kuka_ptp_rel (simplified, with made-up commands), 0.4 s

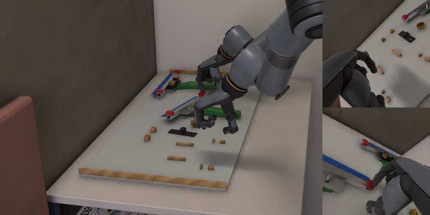R joints 67 77 -92 104 39 -57 95, 631 -350 48, 2 -7 -100, 88 -47 5, 17, tips 16 23 123, 26 70 124, 6 43 75, -13 40 66. L joints 106 72 -126 134 36 -45 100, 511 120 103, -1 -1 -100, -98 18 1, 30, tips 18 -15 108, 27 -78 109, 6 -44 75, -13 -40 67. Torso joints 633. Camera 237 1329 650, 30 -88 -36, -95 -30 -5

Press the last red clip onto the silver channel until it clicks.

R: PTP_REL {A1 -1.01, A2 -1.14, A3 -0.25, A4 -1.20, A5 -1.08, A6 0.32, A7 0.78}
R: GRIP(18.0)
L: PTP_REL {A1 0.03, A2 -0.35, A3 0.07, A4 -0.39, A5 0.40, A6 0.15, A7 -0.15}
L: GRIP(29.4)
